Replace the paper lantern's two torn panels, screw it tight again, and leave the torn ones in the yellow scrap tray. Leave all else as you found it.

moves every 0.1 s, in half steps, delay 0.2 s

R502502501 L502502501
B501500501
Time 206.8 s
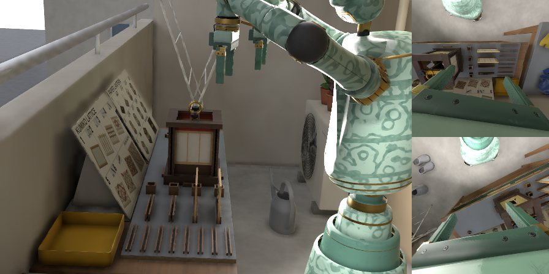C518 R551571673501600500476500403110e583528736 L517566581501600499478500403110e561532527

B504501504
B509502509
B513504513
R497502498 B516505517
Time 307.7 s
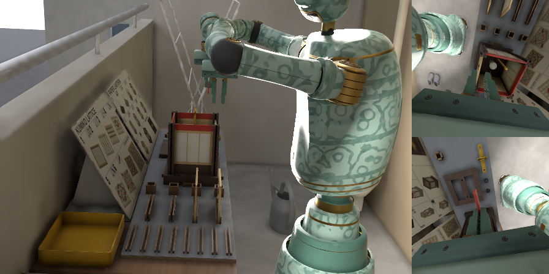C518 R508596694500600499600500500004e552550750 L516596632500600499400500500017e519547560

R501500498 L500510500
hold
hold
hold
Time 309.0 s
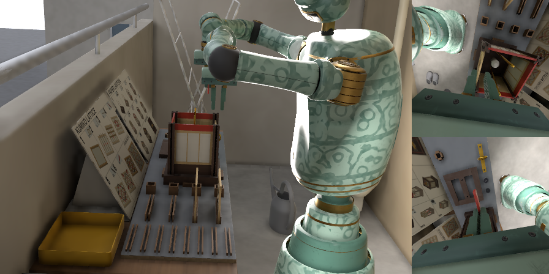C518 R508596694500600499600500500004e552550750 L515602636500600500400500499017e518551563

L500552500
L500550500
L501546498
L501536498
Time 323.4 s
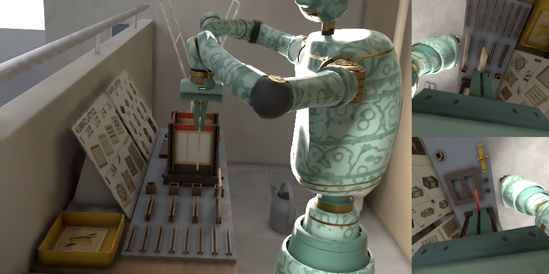C518 R508596694500600500600500500004e552549750 L502597572500600500400500499004e541561512

L512426570
L510436576
L509456585
L509476596503500499500
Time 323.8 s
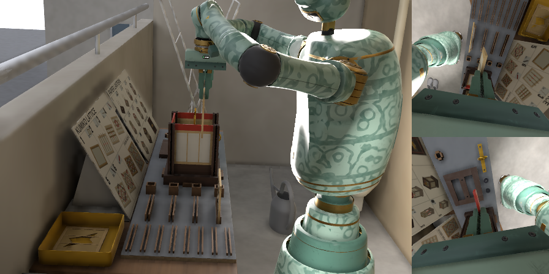C518 R508596694500600500600500500004e552549750 L504579586500600500400500499004e535545521

L509492604504500500500e463486579
L507498607506500502500e464498581
L507502607
L508504605504500500500
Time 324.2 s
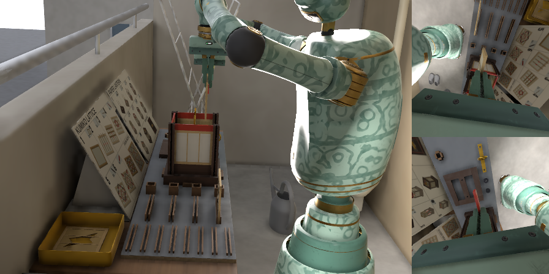C518 R508596694500600500600500500004e552550750 L506574607500600501400500499004e528537537

L507506588504500500500
L504510567504500500500
L500510536
L500508514
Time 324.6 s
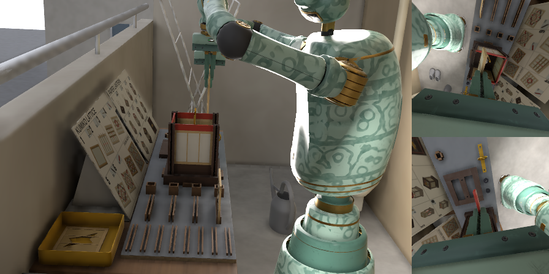C518 R508596694500600499600500500004e552550750 L507574628500600503400500499004e523536555

hold
L500504500502500501500
hold
hold
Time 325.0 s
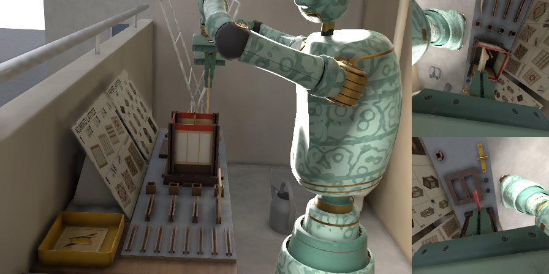C518 R508596694500600499600500500004e552550750 L507575631500600505400500499004e522537560

hold
L512502503
L523506508
L533514512
L536522514501500498500
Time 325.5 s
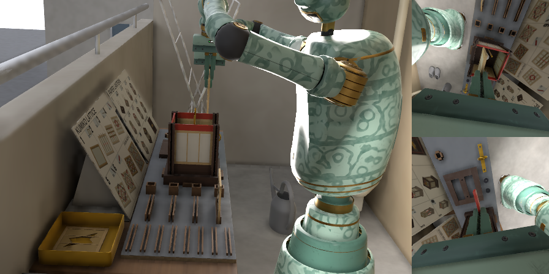C518 R508596694500600499600500500004e552550750 L508576632500600505400500499004e522537559

L524530511
L511534505
L504528500e493524500
L503518499
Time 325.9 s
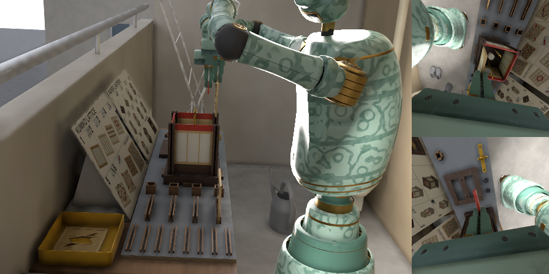C518 R508596694500600499600500500004e552550750 L514580634500600505400500499004e521538560

hold
hold
hold
hold
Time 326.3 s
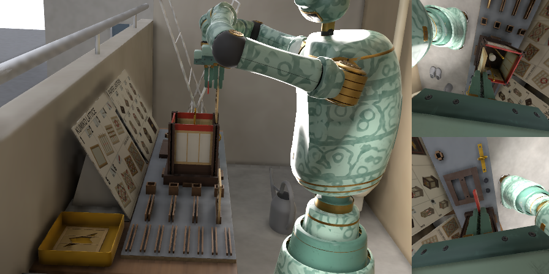C518 R508596694500600499600500500004e552550750 L515584635500600505400500499004e520542560

hold
L501504498
L501506498
L503508499
L503510499
L501510498
L501510498499500502500
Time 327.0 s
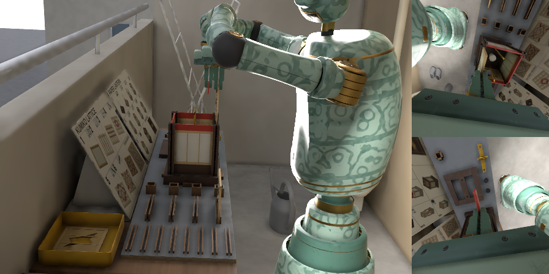C518 R508596694500600499600500500004e552550750 L515585635500600505400500499004e520543560

L501510498497500501500
L501510503496500500500
L500508504494500501500
L501508506
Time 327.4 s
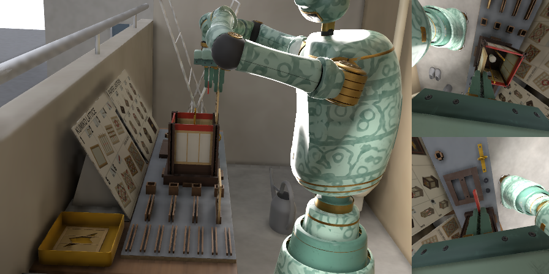C518 R508596694500600499600500500004e552550750 L515587634500600504400500499004e520543560

L502508504497500501500
L502510501
hold
L502504501
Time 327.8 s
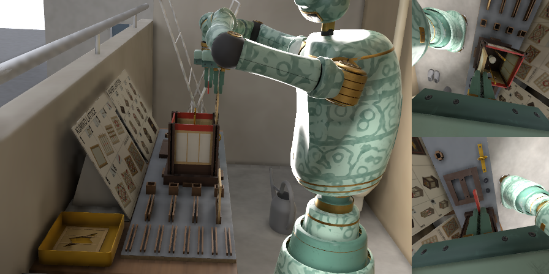C518 R508596694500600499600500500004e552550750 L515588635500600501400500499004e519543563

hold
hold
hold
L500510500
L500520500
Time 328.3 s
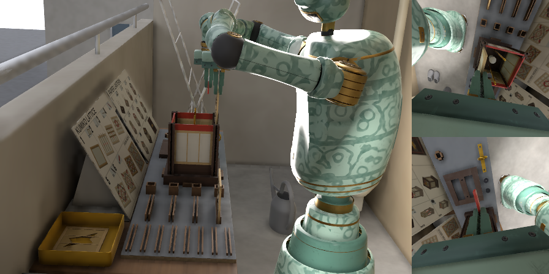C518 R508596694500600499600500500004e552550750 L515589636500600501400500499004e519543563

L501538498
L501554498
L500562500
L500564500
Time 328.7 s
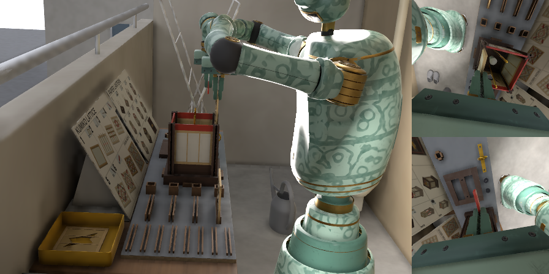C518 R508596694500600499600500500004e552550750 L515593635500600501400500499004e519546563

L500564500e494552501
L500564500e497552501
L500560500e499546502
L501552498e500538500
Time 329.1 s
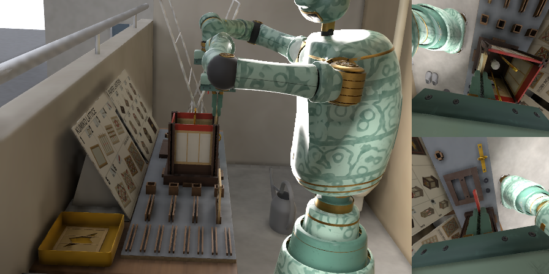C518 R508596694500600499600500500004e552550750 L515608636500600501400500499004e517557562

L501540498e500528500
L500526500e501516503
L500514500e501508503
L500506500e501504503
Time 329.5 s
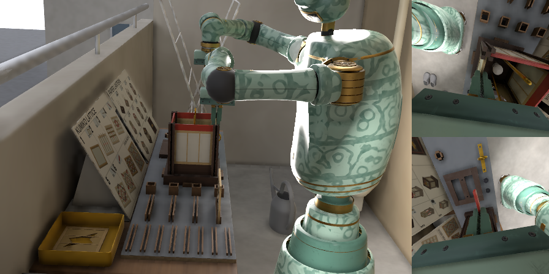C518 R508596694500600499600500500004e552550750 L515618635500600501400500499004e517565562

hold
R500502500
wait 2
L500504500500500500512
hold
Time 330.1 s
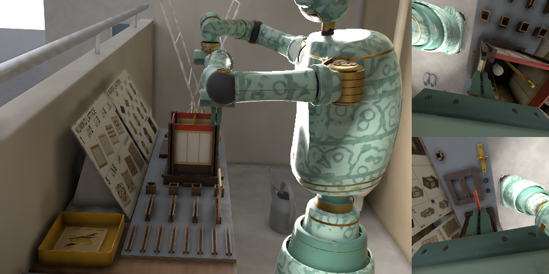C518 R508596694500600499600500500004e552550750 L515619635500600501400500499004e517567562

hold
hold
L503486499
L503466499
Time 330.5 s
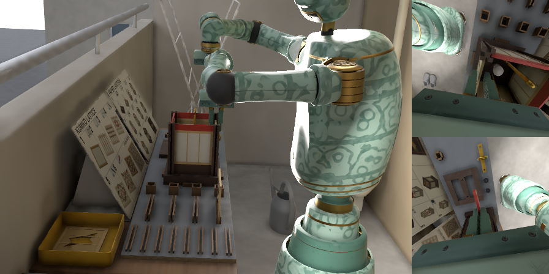C518 R508596694500600499600500500004e552550750 L515619635500600501400500499016e517567562

L503436499
L502414497500502500500
R501502498 L500414486500512500500
R501502491 L495432471499528502500e506462480
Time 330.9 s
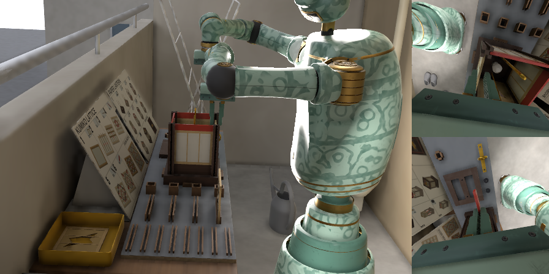C518 R508596694500600499600500500004e552550750 L515612635500600501400500499016e517561562

R499500468 L492462447497546501500e506496458
R496500443 L488486430498562499500
R498502415497500501500 L486498419498572499500
R497502398 L485502416498574499500
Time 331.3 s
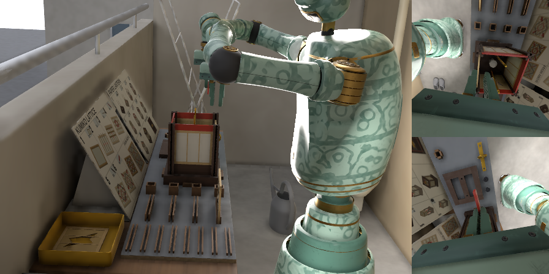C518 R508596691500600499600500500004e550549749 L514597629499600501402499519016e518552557

R497500391496500500500 L486502419499574502500
R497502391496500500500 L486502419499574502500
R496502392494500501500 L485502416497576501500e528514435
R497504398 L487502418497576501500e532506432
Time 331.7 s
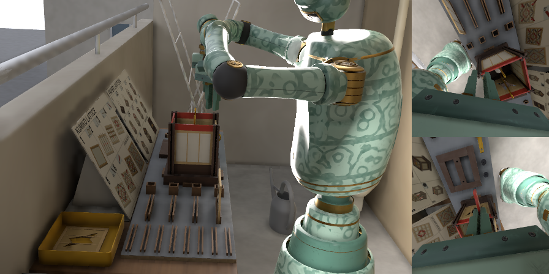C518 R507596671500600498600500500004e538549736 L510596612500600501426499567016e522559542

R497508420496500500500 L488502423497572501500e533500438
R500514445 L489504429497566501500e533500445
R500514474 L490502446498548499500e527500458
R500512493 L496502466498532499500e517500473
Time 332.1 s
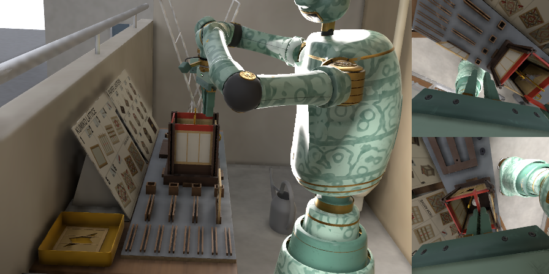C518 R506596650501600496600499500004e528550720 L507596594500600501473499596016e528562528

R500508500499500502500 L498500484499516502500
hold
hold
hold
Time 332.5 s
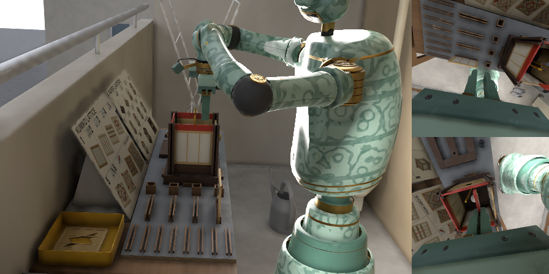C518 R506598646500600495600500500004e527552717 L506596586500600500498500600016e532562521

hold
R513502499
R527504496
R540508493
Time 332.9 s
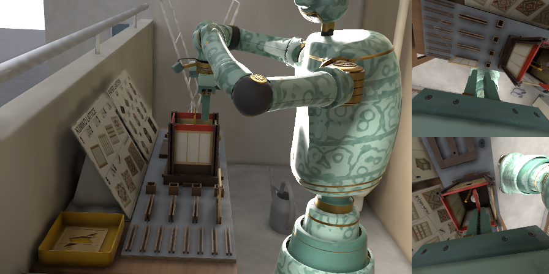C518 R506599646500600495600500500004e527552717 L506596586500600500499500600016e532562521

R546516492e501504503
R535526494
R518532498
R507530500
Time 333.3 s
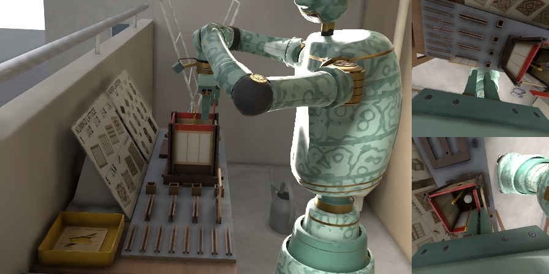C518 R513600645499600495600501500004e527553718 L506596586500600500499500600016e532562522

R503520499
R501510498
hold
hold
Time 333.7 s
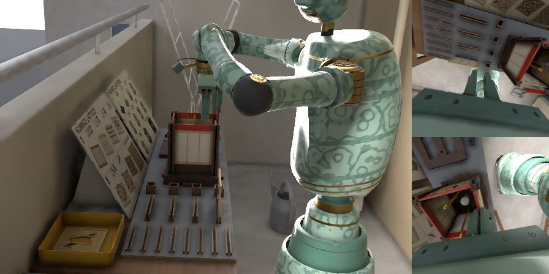C518 R516606644500600495600500500004e526556718 L506596586500600500499500600016e532562522

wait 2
R502502501
R502506501498498499500
R502510501
R500510500
R502510501
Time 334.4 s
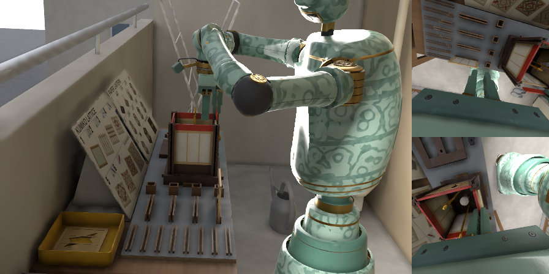C518 R516607644501600494600499501004e526557718 L506596586500600500499500600016e532562522

R501512503
R501512503503500499500
R502510501506502499500
R501510498507500500500
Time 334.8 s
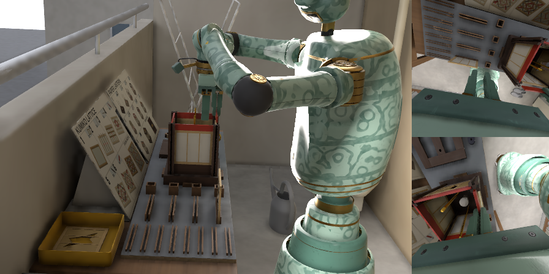C518 R515608645501600494600499501004e527558719 L506596586500600500499500600016e532562522

R501512498506500502500
R500512500
R502512501
R502512501
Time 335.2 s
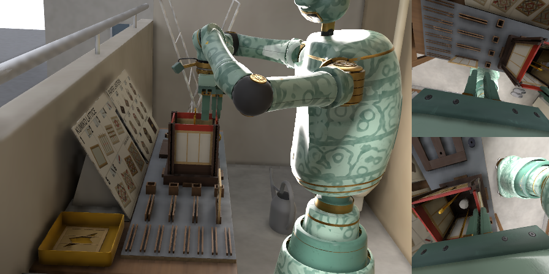C518 R515611645501600499600499500004e526558716 L506596586500600500499500600016e532562522

R501510498
R501510498
R500510500
R502508501
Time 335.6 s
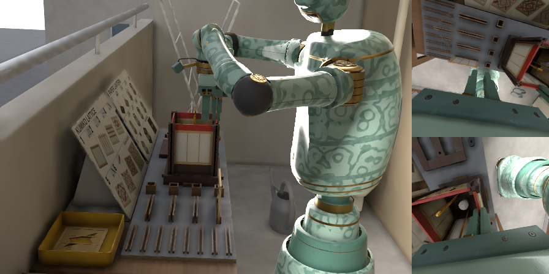C518 R516613645501600499600499500004e526559716 L506596586500600500499500600016e532562522

hold
hold
hold
R500502500501500498512
hold
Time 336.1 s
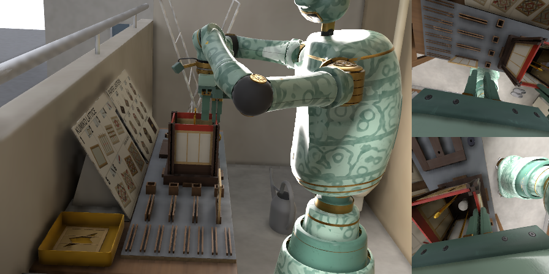C518 R516614645501600499600500500004e526560716 L506596586500600500499500600016e532562522

hold
hold
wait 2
R502488501
R502470501
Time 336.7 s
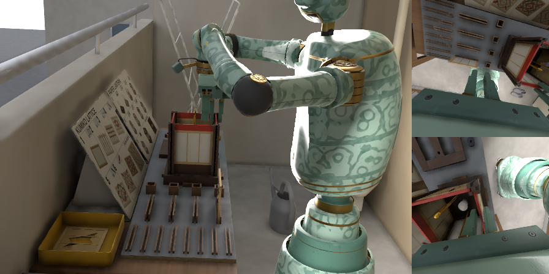C518 R515614645501600499600499500016e525560716 L506596586500600500499500600016e532562522

R502446501499498502500
R499430502502492501500
R494434506502480501500
R487454508500464500500
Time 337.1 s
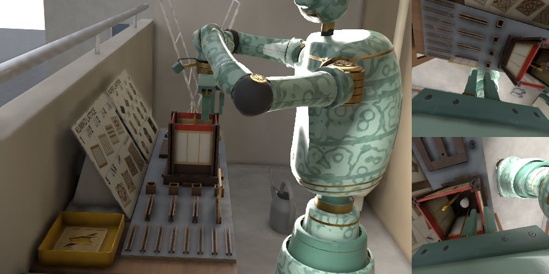C518 R515605645500600499600500502016e526556716 L506596586500600500499500600016e532562522

R480478516500448500500
R475494520500438500500
R473500520500432500500
R473500520502430501500
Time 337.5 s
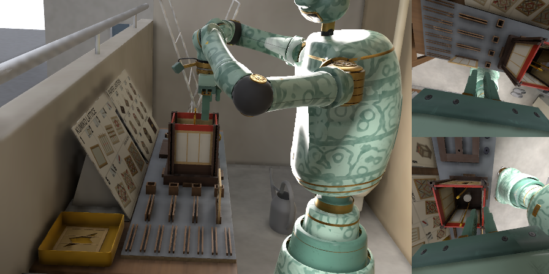C518 R512597647501600500595499532016e527547717 L506596586500600500499500600016e532562522

R473500520502432501500
R474500521501432503500
R474500521499430502500
R473502520500430500500
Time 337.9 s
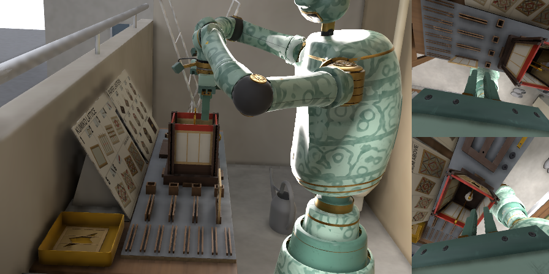C518 R506596652501600500567499574016e529544719 L506596586500600500499500600016e532562522

R474502519502434501500
R476504518501438503500
R481508514499450502500
R486514510500464500500
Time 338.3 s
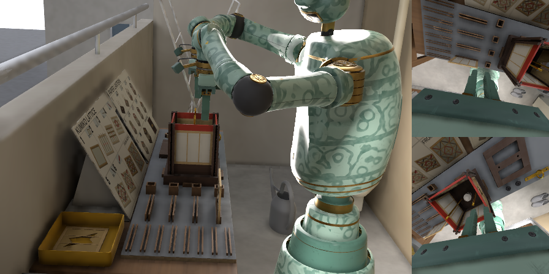C518 R500596656500600500522500598016e530542721 L506596586500600500499500600016e532562522

R492514505502480501500
R499512502
R502506501500500500500
hold
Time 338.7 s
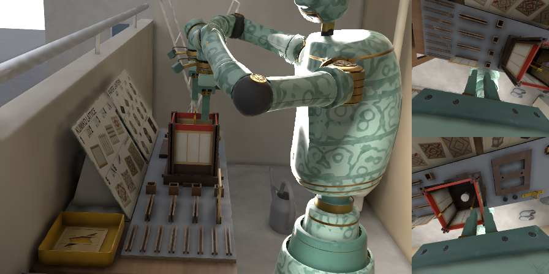C518 R497598658500600500499500600016e531542721 L506596586500600500499500600016e532562522

hold
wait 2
R497506501
R491512499
R487522499
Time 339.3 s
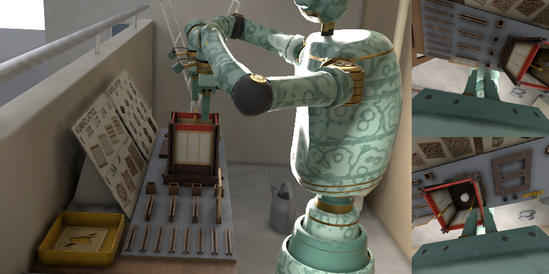C518 R497599658500600500499500600016e531542722 L506596586500600500499500600016e532562522

R484532499501500498500
R488540500
R494544498
R498542499
